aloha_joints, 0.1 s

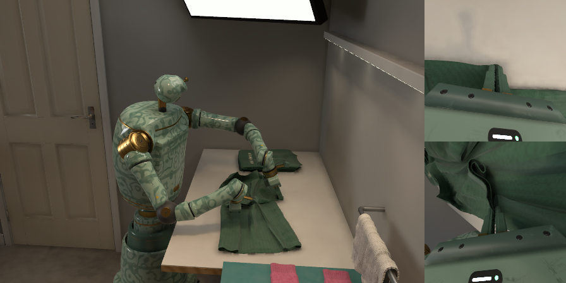R joints 48 18 -31 89 124 -126 -115, 475 -65 847, -29 64 -71, 29 -65 -70, 4. L joints 96 17 -102 74 91 -87 -68, 644 120 837, 35 16 -92, 40 -92 0, 5. Torso joints 255. Base. Camera 1010 -1574 1708, -37 87 -33, 92 38 -1
[1.681, 0.298, -1.779, 1.284, 1.596, -1.525, -1.182, 0.05, 0.840, 0.321, -0.533, 1.560, 2.170, -2.204, -2.002, 0.04, 0.255, 0.000, 0.000, 0.000]

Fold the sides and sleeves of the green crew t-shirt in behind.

[1.723, 0.303, -1.803, 1.296, 1.604, -1.524, -1.139, 0.06, 0.882, 0.365, -0.585, 1.653, 2.193, -2.195, -1.861, 0.06, 0.255, 0.000, 0.000, 0.000]
